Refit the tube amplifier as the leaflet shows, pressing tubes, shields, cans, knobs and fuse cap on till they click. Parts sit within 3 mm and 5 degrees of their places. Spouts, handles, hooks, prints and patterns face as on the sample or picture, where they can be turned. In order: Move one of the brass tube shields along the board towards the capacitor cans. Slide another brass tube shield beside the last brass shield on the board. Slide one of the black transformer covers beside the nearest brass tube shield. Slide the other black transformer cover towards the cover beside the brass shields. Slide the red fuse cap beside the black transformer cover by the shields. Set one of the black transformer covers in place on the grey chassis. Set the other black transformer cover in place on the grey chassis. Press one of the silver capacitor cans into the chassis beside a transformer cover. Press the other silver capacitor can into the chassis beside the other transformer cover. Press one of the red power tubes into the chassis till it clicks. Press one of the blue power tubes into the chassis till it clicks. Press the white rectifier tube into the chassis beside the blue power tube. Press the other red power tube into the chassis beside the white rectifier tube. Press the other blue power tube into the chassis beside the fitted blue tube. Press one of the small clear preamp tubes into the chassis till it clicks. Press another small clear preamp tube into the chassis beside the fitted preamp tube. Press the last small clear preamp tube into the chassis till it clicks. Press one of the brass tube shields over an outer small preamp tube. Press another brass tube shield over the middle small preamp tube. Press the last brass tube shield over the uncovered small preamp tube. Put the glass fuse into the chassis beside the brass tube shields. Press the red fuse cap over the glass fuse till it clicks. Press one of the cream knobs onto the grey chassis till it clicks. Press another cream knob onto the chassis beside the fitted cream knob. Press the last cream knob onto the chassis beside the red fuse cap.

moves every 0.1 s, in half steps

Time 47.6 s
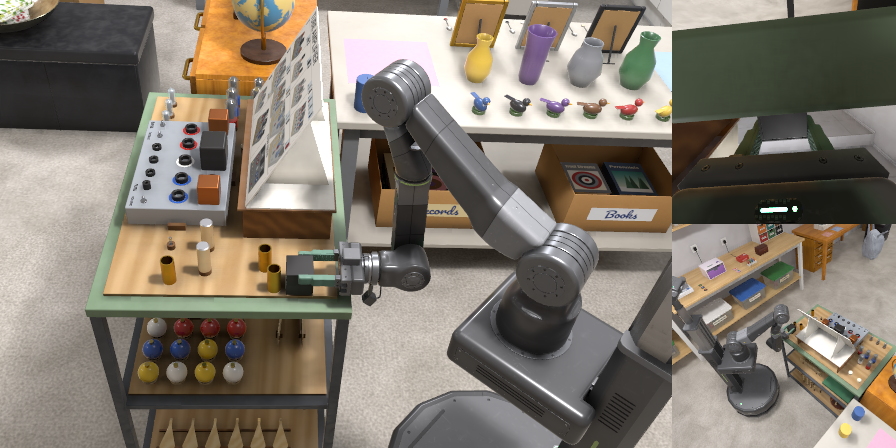C542 R500749490400500494506500400056e542661520

hold
hold
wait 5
R503500501
hold
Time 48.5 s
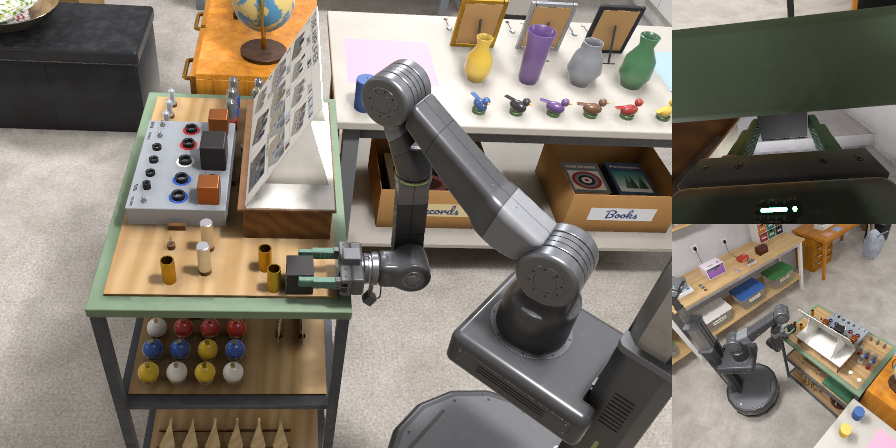C542 R500749490400500494506500400068e542661521

hold
hold
R520492499
R538484502
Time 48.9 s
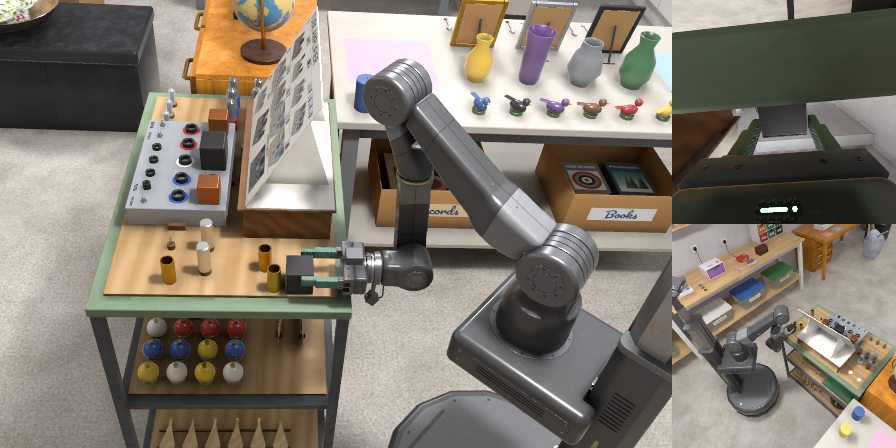C542 R502749490400500494506500400068e543661521

R550468503
R548450504
R533426504
R516410510503498501500
